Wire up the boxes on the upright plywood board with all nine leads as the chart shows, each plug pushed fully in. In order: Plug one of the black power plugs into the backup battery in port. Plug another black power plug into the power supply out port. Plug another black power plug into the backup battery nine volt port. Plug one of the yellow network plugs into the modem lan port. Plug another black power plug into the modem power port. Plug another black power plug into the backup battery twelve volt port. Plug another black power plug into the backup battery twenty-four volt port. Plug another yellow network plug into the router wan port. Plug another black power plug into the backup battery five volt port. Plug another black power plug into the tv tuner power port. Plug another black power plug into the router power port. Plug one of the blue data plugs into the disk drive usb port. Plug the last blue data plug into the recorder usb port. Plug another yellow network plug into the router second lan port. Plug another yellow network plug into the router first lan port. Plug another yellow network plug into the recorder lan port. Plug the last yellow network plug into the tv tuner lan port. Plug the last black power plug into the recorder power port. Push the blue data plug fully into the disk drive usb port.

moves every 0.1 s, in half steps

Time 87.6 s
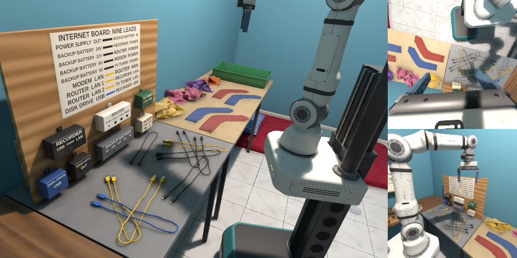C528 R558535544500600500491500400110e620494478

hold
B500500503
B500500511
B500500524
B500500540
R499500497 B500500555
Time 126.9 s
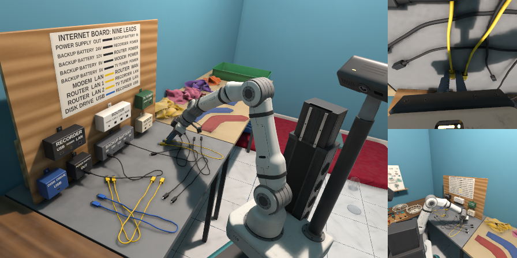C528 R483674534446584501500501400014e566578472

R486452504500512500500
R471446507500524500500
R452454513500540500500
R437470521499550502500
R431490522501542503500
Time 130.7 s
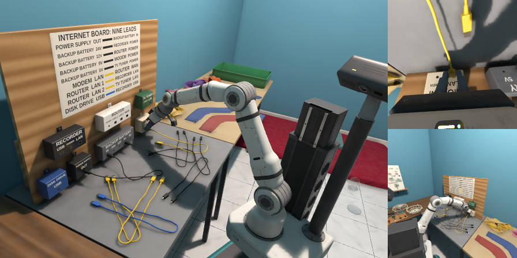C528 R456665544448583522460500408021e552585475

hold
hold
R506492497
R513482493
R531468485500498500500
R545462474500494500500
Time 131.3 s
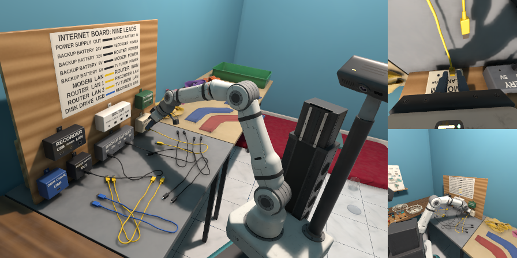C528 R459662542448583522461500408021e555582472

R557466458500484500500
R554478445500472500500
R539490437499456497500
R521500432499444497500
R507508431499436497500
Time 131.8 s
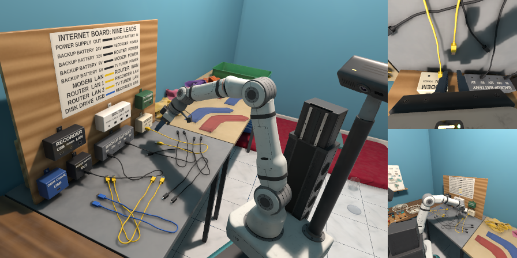C528 R470657528444583505491500400021e566576465

R504508434499434497500
R499510434499434497500
R499512434498436499500
R501516439500442500500
R501520451500450500500
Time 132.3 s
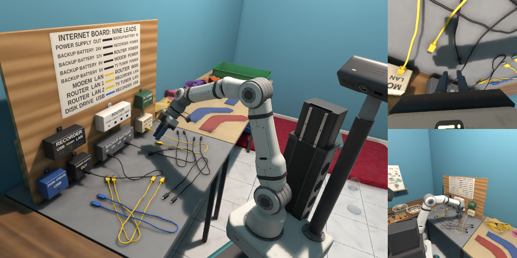C528 R471660510452584475548501412021e563578467

R500522466498466499500
R499522481498482499500
hold
R501504498
hold
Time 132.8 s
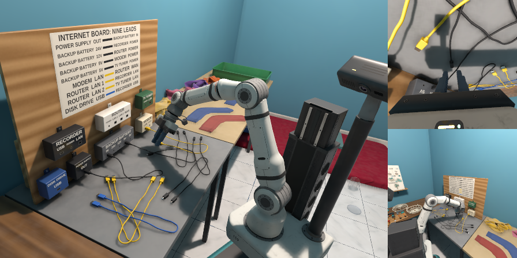C528 R471664505457584466562500421021e561579469

hold
hold
R498514499
R496528498
R494542499
R494544499
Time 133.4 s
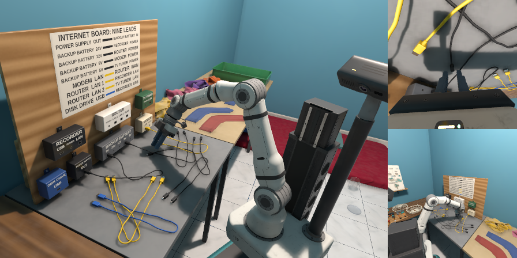C528 R471669505457584466562500421021e559580470

R495540497
R494530494
R489516492
R486508488
R486502488
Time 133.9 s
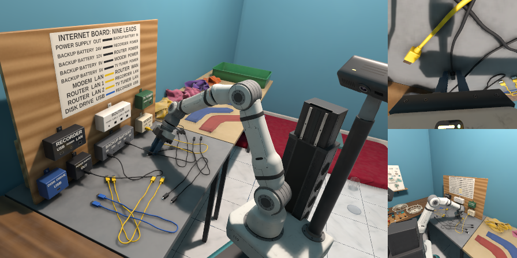C528 R468676503457584467562500421021e556582471

R487502491
R491502495500500500500
hold
R497502496500500500500
hold
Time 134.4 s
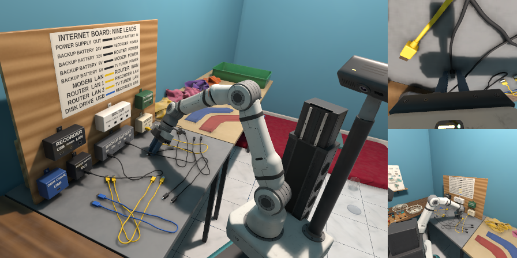C528 R467676502457584467561500421021e555582471

hold
R498502499
hold
hold
R498502499500500500479
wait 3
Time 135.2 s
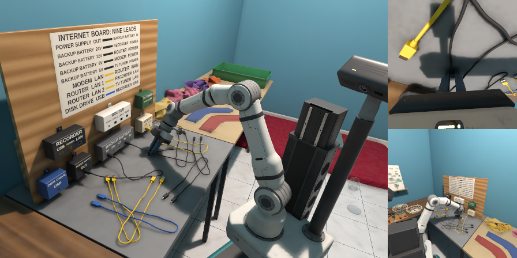C528 R467676502457584467561500421012e555582470

hold
hold
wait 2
R504500509
R508496518
R513482527
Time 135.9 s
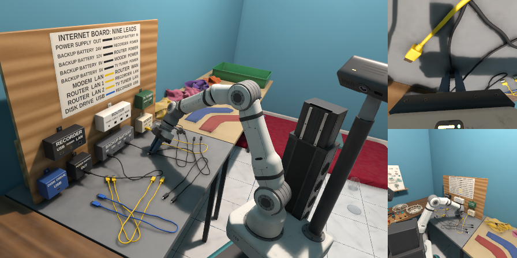C528 R468675505457584467561500421011e555582471

R512462529
R509442525500504500500
R507430522500510500500
R505438532500524500500
R508454549500538500500
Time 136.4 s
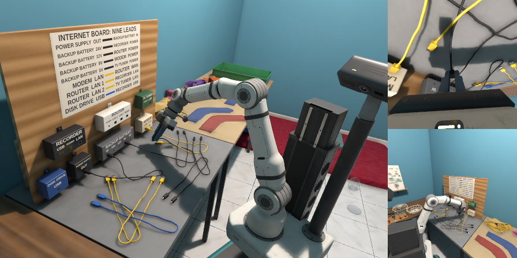C528 R470660513453584473551500414011e560580470

R508474566500550500500
R512484575500560500500
R512492579501564498500
R512492579503564499500
R512496579503564499500
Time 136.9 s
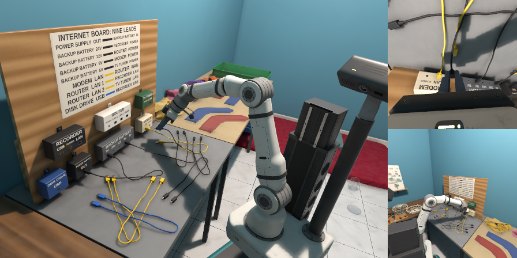C528 R473657533446584502497500400011e565578469

R511502576500562500500
R503512567500552500500
R493524555501540498500
R478534541501524498500
R467538528500510500500
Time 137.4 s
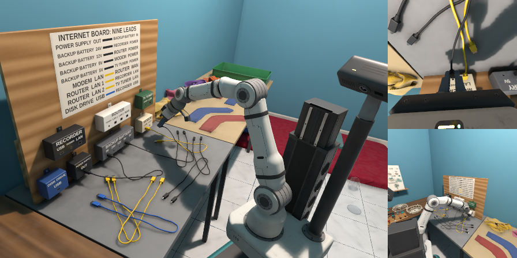C528 R471662548451585521461500408011e561581473

R468528517
R476516510502500501500
R488504505
hold
hold
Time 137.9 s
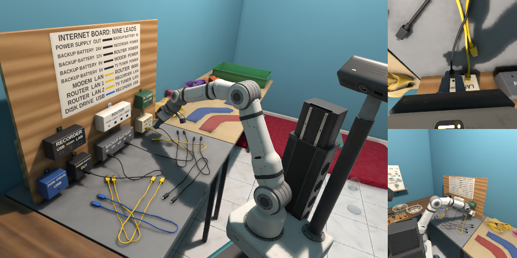C528 R466665550451584522461500408011e557584476

hold
hold
R492500502498500499500
R486498506
R483498507
R486498506
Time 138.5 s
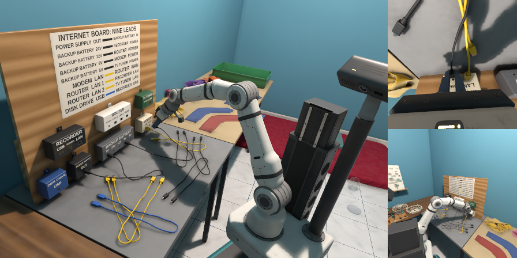C528 R464665551451585521461500408011e555585478

R483500507
R482500508
R480498507
R477500508
R480500507
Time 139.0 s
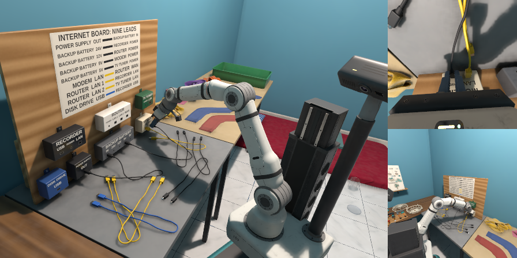C528 R461665553452586520461500408011e552587480

hold
R492500502
R497500501
hold
hold
